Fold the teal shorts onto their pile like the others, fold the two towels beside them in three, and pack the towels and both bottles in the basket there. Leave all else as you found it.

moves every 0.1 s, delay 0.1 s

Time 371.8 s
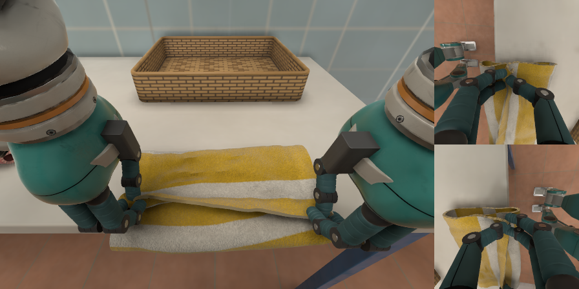C542 R531550276500599515501515401000t500498642i512506645m488501643e604481274 L472551282500598518499482598000t500507643i512493645m488492645e398485273 E500542

Rt500487504i500507501m500512503 Lt500507503i500494502m500495502
Rt500486504i500507501m500513503 Lt500507503i500494502
Rt500493502m500508502 Lt500503501i500497501
Rt500499500i500501500m500502500 L500500500i500499500
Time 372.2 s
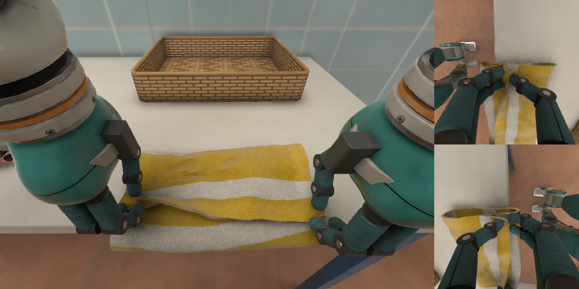C542 R531550276500599515501515401012t500485646i512513647m488514647e604481274 L472551282500598518499482598010t500514646i512487647m488487647e398485273 E500542

Rt500497500i500504500m500503500 Lt500503500i500496500m500496500
Ri500503500 Lt500504500
hold
Rt500499500
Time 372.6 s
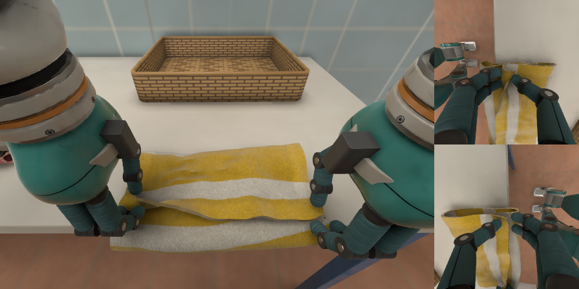C542 R531550276500599515501515401017t500482646i512516647m488516647e604481274 L472551282500598518499482598017t500517646i512484647m488484647e398485273 E500542

Rt500497500i500504500m500504500 Lt500503500i500497500m500496500
Rt500496500i500505500m500504500 Lt500504500i500495500m500495500
Rm500504500 Li500496500
hold
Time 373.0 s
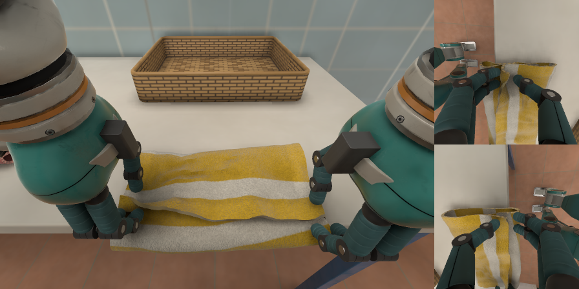C542 R531550276500599515501515401024t500479646i512520647m488520647e604481274 L472551282500598518499482598024t500521646i512480647m488480647e398485273 E500542

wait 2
Rt500496500i500503500m500503500 Lt500504500i500497500m500497500
Rt500495500i500504500m500504500 Lt500505500i500495500m500495500
Ri500504500m500504500 Lm500496500
hold
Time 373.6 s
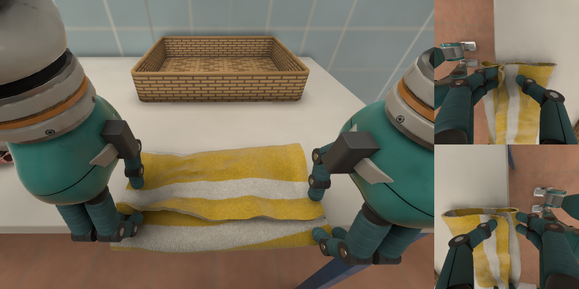C542 R531550276500599515501515401032t500474646i512524647m488524647e604481274 L472551282500598518499482598032t500525646i512476647m488476647e398485273 E500542

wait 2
Rt500497500i500504500m500504500 Lt500504500i500497500m500496500
Rt500496500 Li500496500
Ri500504500m500504500 Lm500496500
hold
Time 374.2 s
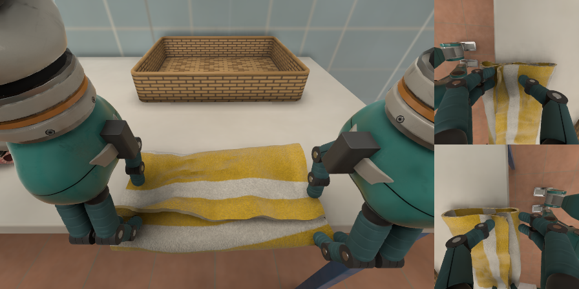C542 R531550276500599515501515401041t500470646i512529647m488529647e604481274 L472551282500598518499482598041t500530646i512472647m488472647e398485273 E500542

hold
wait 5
R500498499498500500500 L500499495497500500500
R500495497495500500500 L500497491495500500500e500495502
R500491497494500500500 L499495490493499500500
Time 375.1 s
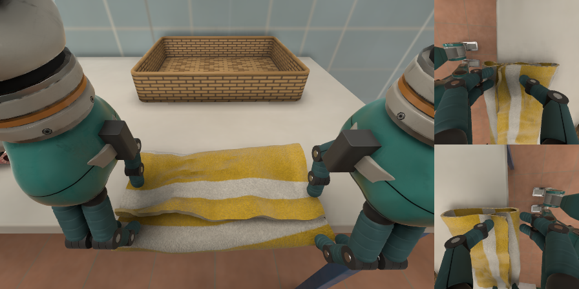C542 R531549275500599511501511401044t500469646i512530647m488530647e604480274 L472551280500599514499486599043t500530646i512470647m488470647e398484273 E500542

R500488498493500500500 L500492490492499500500
R500486499494500500500 L500490494493500500500
R499485500 L500488498495500500500
R498484502498500500500 L500485501497500500500
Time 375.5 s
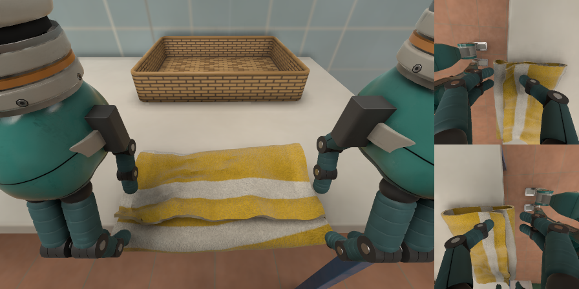C542 R531544275500600504501504400044t500469646i512530647m488530647e605477274 L471547277500600505499495600043t500530646i512470647m488470647e398482274 E500542

R498484503498500500500 L500483501498500500500
R498483505498500500500 L500481501498500500500
R498483505498500500500 L500479502497500500500
R498485505 L500481502
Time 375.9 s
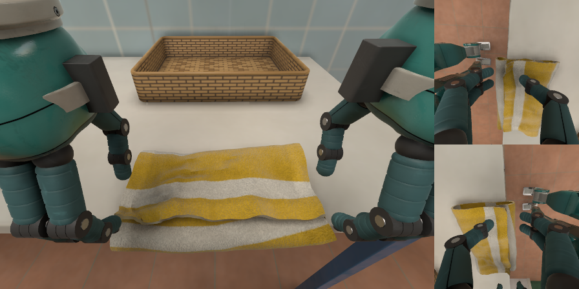C542 R530536276500600501501501400044t500469646i512530647m488530647e604472276 L472538277500600501499499600043t500530646i512470647m488470647e397476275 E500542

R498489505499500500500 L500486501
L500493501499500500500
R499498501
R500500500 L500500500
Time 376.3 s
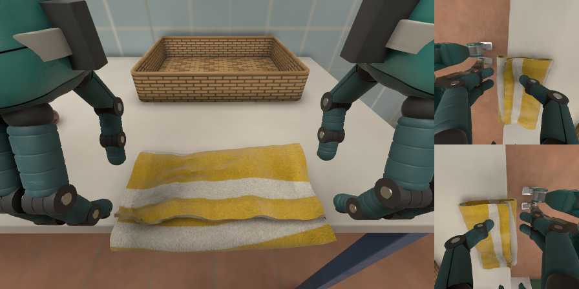C542 R529533277500600500501500400044t500469646i512530647m488530647e603470276 L471534278500600499499501600043t500530646i512470647m488470647e397474275 E500542

hold
Rt500498500i500501500m500501500 Lt500502500i500498500m500499500
R499502498502500500500 L501502498502500500500
R497505497504500500500t500497500i500503500m500503500 L502505497504500500500t500504500i500497500m500497500
R495509495506500500500t500497500i500503500m500503500 L504509496507500500500i500497500m500497500
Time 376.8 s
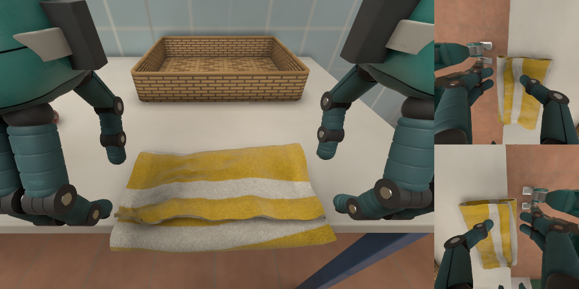C542 R529534277500600502501502400046t500468646i512531647m488531647e603471276 L472535277500600501499499600046t500532646i512469647m488469647e398475275 E500542

R495512494508500500500t500497500i500503500m500503500 L505511494509500500500t500503500i500497500m500496500
R495514494509500500500t500496500i500504500m500504500 L504513494509500500500t500504500i500496500m500496500
R496514495509500500500 L503514496509501500500m500496500
R496515496509500500500t500495500i500505500m500505500 L503515497509501501500t500505500i500495500m500495500
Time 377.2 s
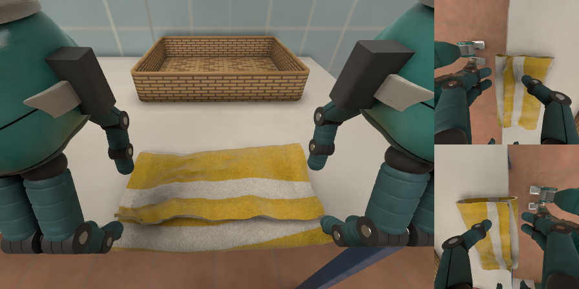C542 R527539275500599514501514401053t500464646i512534647m488534647e600476278 L474540275500599514499486599054t500536646i512465647m488465647e400480276 E500542

R497515497509500500500t500497500 L503515497509500500500
R498516497509500500500t500495500i500505500m500505500 L502515498509500500500t500504500i500495500m500496500e506511500
R499517499508500500500 L501516499508500500500m500497500e505511499
R499518500 L500518500505500500500e503512498
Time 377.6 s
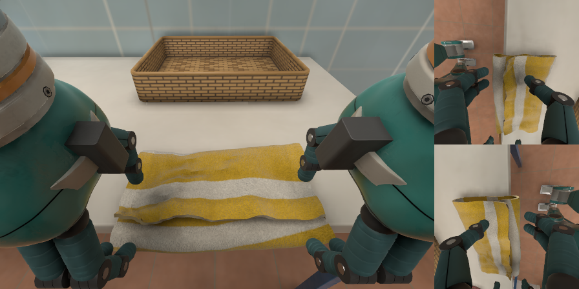C542 R526546274500596527501527404063t500459646i512539647m488539647e597482278 L475546275499596527499473596063t500541646i512461647m488461647e403485276 E500542

R500519501502500500500 L500519501
R500516502 L500516502
R501511502 L500512501
R501506500 L500506501
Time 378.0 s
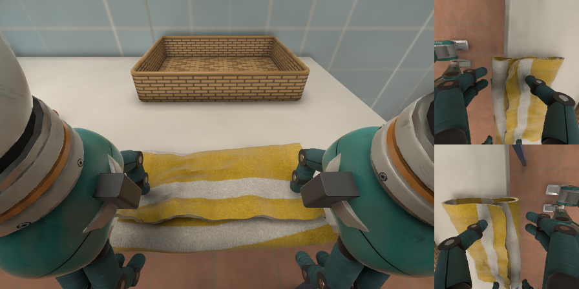C542 R526553275500595530501530405066t500458646i512541647m488541647e597487276 L475554275499596530499470596065t500541646i512459647m488460647e404489275 E500542

R500502500
hold
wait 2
R500501500 L500501500
R500502500
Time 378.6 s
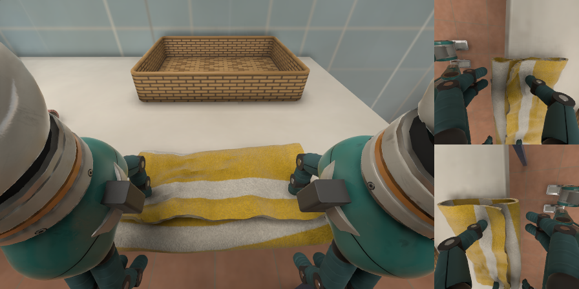C542 R526554275500596530501530404066t500458646i512541647m488541647e597487276 L475555275499596529499471596065t500541646i512459647m488459647e403489275 E500542

R500502500 L500502500
R500502500 L500502500
R500502500 L500502500
R500502500 L500502500
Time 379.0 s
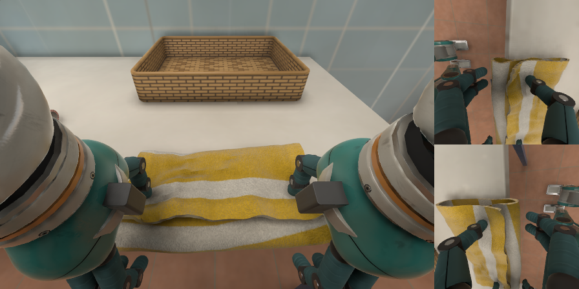C542 R526555275500596530501530404066t500458646i512541647m488541647e597488276 L475555275499596529499471596065t500541646i512459647m488459647e403490275 E500542

R500502500 L500502500
R500503500 L500502500
L500502500
R500502500 L500502500
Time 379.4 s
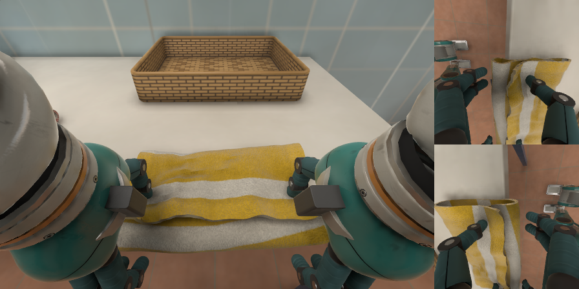C542 R526556275500596530501530404066t500458646i512541647m488541647e597488276 L475556275499596529499471596065t500541646i512459647m488459647e403490274 E500542

R500502500 L500502499
R500502500 L500502499
R500502500 L500502500
R500503500 L500502500
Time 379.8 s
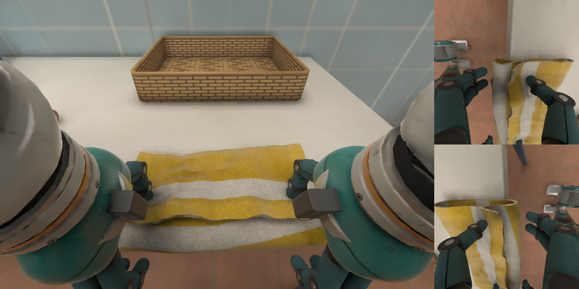C542 R526557275500596530501530405066t500458646i512541647m488541647e597489276 L475557275499596529499470596065t500542646i512459647m488459647e403491274 E500542

R501503500 L500502500
L500502500
R500501500
Lt500500499
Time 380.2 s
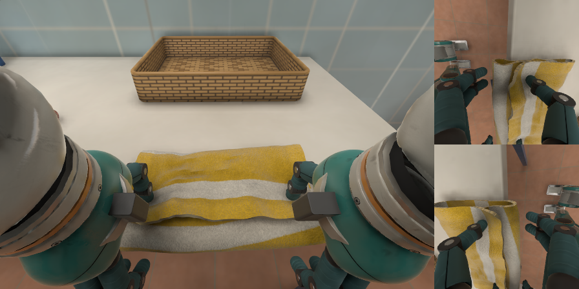C542 R526557275500595530501530405066t500458646i512541647m488541647e597489276 L475558275499596530499470596066t500542646i512459647m488459647e403492274 E500542

R500501500t500501499
hold
Rt500503500i500498500m500498500 Lt500497500i500502500m500502500
R500501500t500505500i500497500m500497500 L500501501t500495501i500503500m500503500
Rt500504500 Lt500496501
R500501500t500505500i500497500m500497500 Lt500495500i500503500m500503500
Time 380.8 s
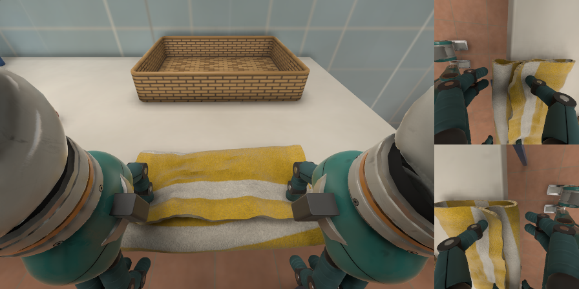C542 R526558275500595530501530405063t500459645i512539647m488539647e597489276 L475558275499595530499470595063t500541645i512461647m488461647e403492274 E500542

R500501501t500513499i500491499m500491499 L500501500t500487498i500509499m500509499
R500500501t500505500i500495500m500495500 L500501501t500495500i500505500m500505500
R500500501t500501500i500495500m500495500 L500500501t500495500i500505500m500505500
R500500501t500509499i500493499m500493499 L500500501t500493499i500505499m500505499
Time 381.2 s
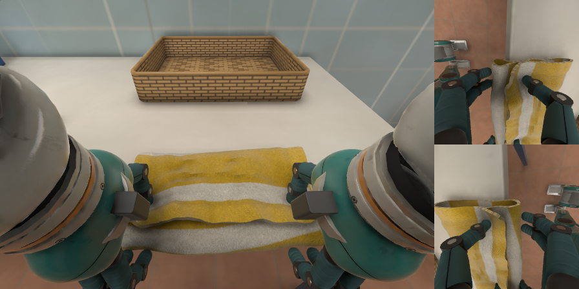C542 R526558275500595530501530405051t500464645i512533646m488533646e597489276 L475558276499595530499470595051t500535645i512467647m488467646e403491274 E500542

R500500502t500520496i500486497m500486497 L500500502t500482496i500513497m500513497
R500500502t500529491i500480494m500480494 Lt500473492i500520495m500520495
R500500501t500527491i500481495m500481495 L500500501t500474492i500519495m500519495
R501500501t500517495i500487497m500487497 Li500514497m500514497
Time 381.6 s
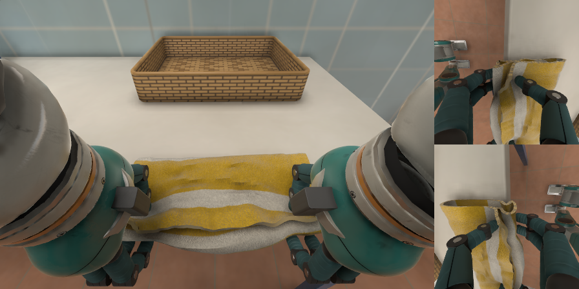C542 R525557276500595530501530405017t500483641i512517643m488517643e597489276 L475558276499595530499470595021t500519641i512481643m488481643e403491274 E500542

R501500501t500506500i500495501m500495501 L500500501t500491498i500508499m500508499
R500500502t500503501i500498501m500498502 L499501502t500497501i500503501m500504501
Rt500502501i500498501m500499501 L499501503t500500502i500501501m500502501
R501500503t500501501i500498501m500499501 L499501504500500500500i500501501m500502501
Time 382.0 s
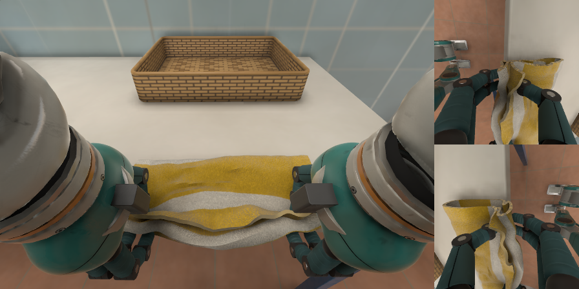C542 R525557276500596530501530404013t500485642i512515644m488515645e597488276 L475557276499596530499470596011t500513641i512486644m488485644e403491274 E500542

R501500504m500498500 L500501504t500499501i500502500m500503500
Rt500503500i500496500m500496500 Lt500498500i500504499m500505499
R500501504t500506499i500494499m500494499 L500501503t500495499i500506499m500507498
R500500504t500512496i500490497m500490497 L499501504t500489496i500511497m500512496
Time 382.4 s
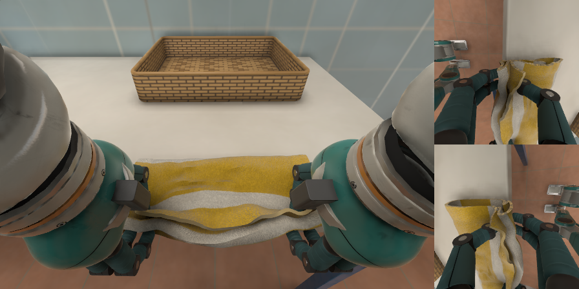C542 R526556277500596529501529404012t500485643i512515646m488515645e597488276 L475557277500596529499471596011t500513642i512486645m488485645e403490275 E500542

Rt500515494i500487495m500487495 L499501504t500486494i500513495m500515495
R500500504t500518492i500484494m500484494 L500500504t500483492i500516494m500517494
Rt500519490i500483493m500483493 Lt500483491i500516493m500517493
R501500504500500500500t500520490i500482493m500482493 L499501505t500483491i500516493m500518493
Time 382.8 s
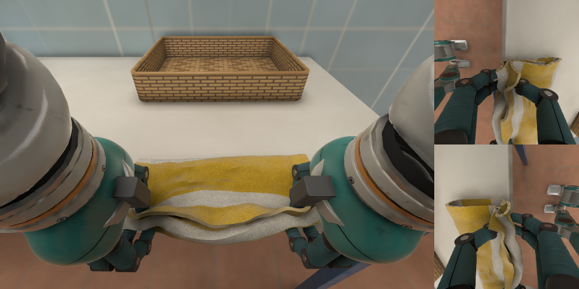C542 R525556277500596529501529404009t500487643i512513645m488514645e597487276 L475556277500596529499471596006t500510642i512488645m488486645e403490275 E500542

R501500505 L499501505
Rt500520489i500483493 L499500506i500516494
R500501503t500521489m500484493
R500500504 L499500506t500483491i500517493
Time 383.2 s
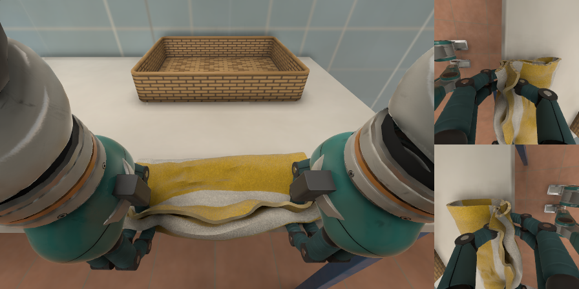C542 R526556278499596529501529404007t500488643i512511645m488511644e598487276 L475556277500596529499471596006t500509642i512487645m488486645e403490275 E500542

L499500507
hold
hold
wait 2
R501497502 L499495506
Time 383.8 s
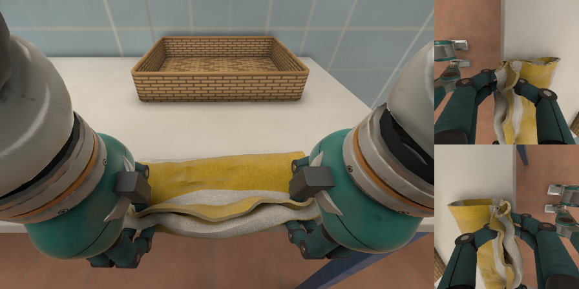C542 R525555279499596529501529404006t500488643i512511645m488511644e598486277 L475556278500596529500471596005t500509642i512487645m488486645e403489275 E500542

R501491502 L499489506
R500485503 L499483506502499500500
R499480504i500484493 L500478505
R499477507 L500476507m500518492
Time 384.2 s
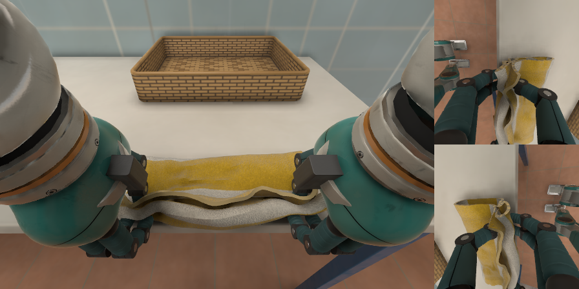C542 R526550279500596529501529404006t500488643i512511645m488510644e598482277 L475550279500595530499470595004t500509642i512489644m488487645e402485276 E500542

R500476510 L500477510e499480505
R500476514 L500478514t500483491
R500477516 L500479516
R500477516 L500479516
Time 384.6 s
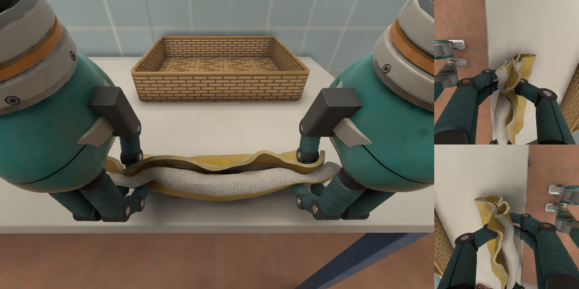C542 R525541283500596529501529404006t500488643i512511645m488510644e598476278 L475541284500595531499469595004t500509642i512489644m488487645e402479277 E500542

R499477516 L500479516
R500478515501501500500 L500478515501500500500
R501478515502500500500 L501478515502500500500
R501478515503500500500 L501478515503500500500
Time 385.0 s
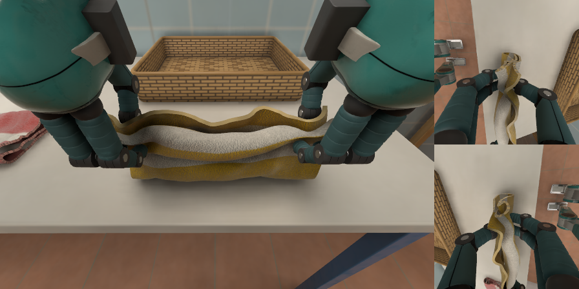C542 R525531290500595530501530405006t500488643i512511645m488510644e599469279 L474532290499595531499469595004t500509642i512489644m488487645e401472278 E500542

R501478515503500500500 L501478515503500500500
R502478516503500500500 L502479515503499500500
R502479517503500500500 L503479516
R502481517 L503481517502500500500e502485501
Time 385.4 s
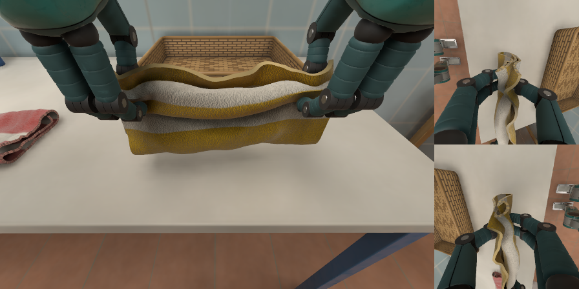C542 R526521298500594534501534406006t500488643i512511645m488510644e600461279 L475521298499594535498465594004t500509642i512489644m488488645e402465279 E500542

R502483517502500500500 L502482518503500500500
R502485519503500500500 L502485518
R502487520 L502487519501500500500
R503487521 L503488521
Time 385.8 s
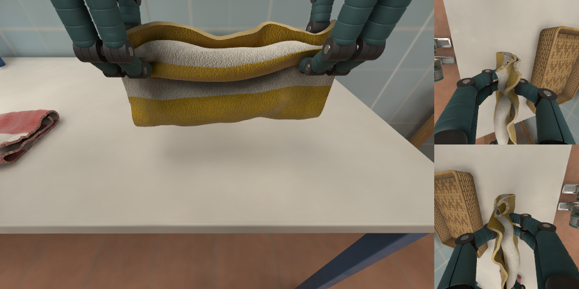C542 R527514306500593537501537407006t500487643i512511645m488510644e601457278 L476514306499593538498462593004t500509642i512489644m488488645e403461279 E500542

R503488521 L503489522
R503489522 L503489522
R503490523 L502489523
R503491525 L503490525
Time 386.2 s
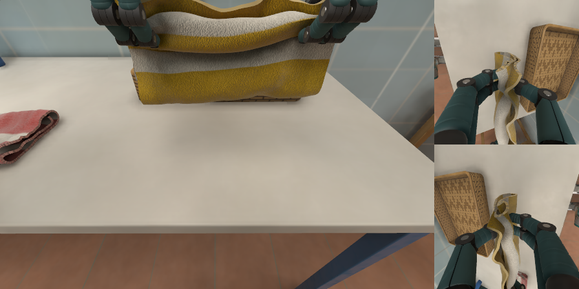C542 R528509315499593537501537407006t500487643i512511645m488510644e600455278 L477509316499593538498462593004t500509642i512489644m488488645e405458280 E500542

R503492525 L503491525
R503493526 L503493526
R503494526 L503494526
R503495522 L503496521
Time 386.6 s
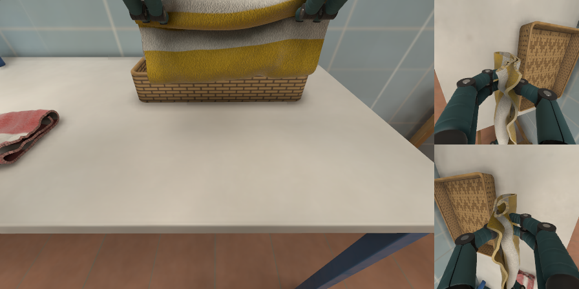C542 R529506325499593537501537407006t500487643i512511645m488510644e599454279 L478506326499593538498462593004t500509642i512489644m488488645e408457282 E500542

R502497515 L502497515
R501499508 L501499508501500500500
hold
L500500500
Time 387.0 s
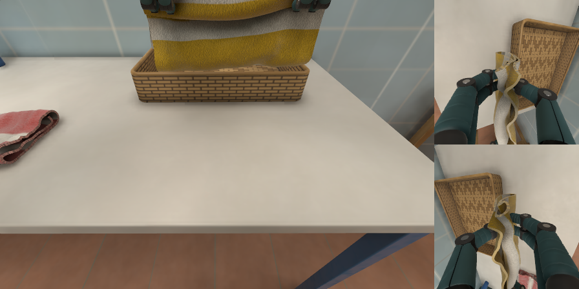C542 R529504332499593537501537407006t500487643i512511645m488510644e597454280 L478505333499592538498462592004t500509642i512489644m488488645e411457283 E500542

hold
hold
hold
hold
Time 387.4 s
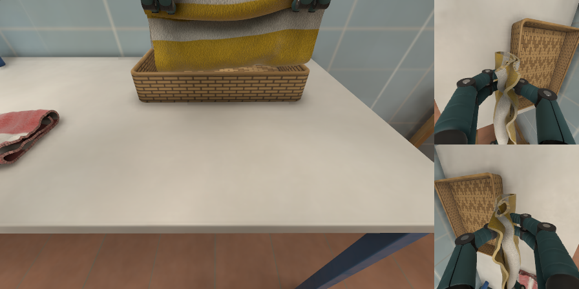C542 R529504332499593537501537407006t500487643i512511645m488510644e597454280 L479505333499592538498462592004t500509642i512489644m488488645e411457283 E500542

hold
hold
B505500500
B516499500
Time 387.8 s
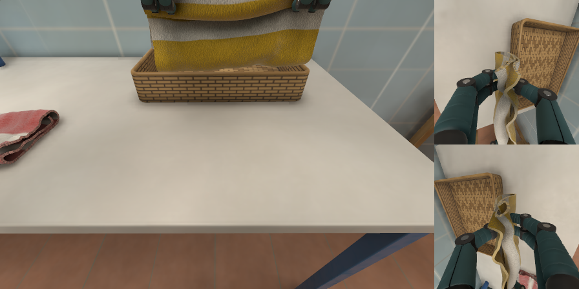C542 R529504332499593537501537407006t500487643i512511645m488510644e597454280 L479505333499592538498462592004t500509642i512489644m488488645e411457283 E500542

B531499500
B544498499
B554498499
B559498499
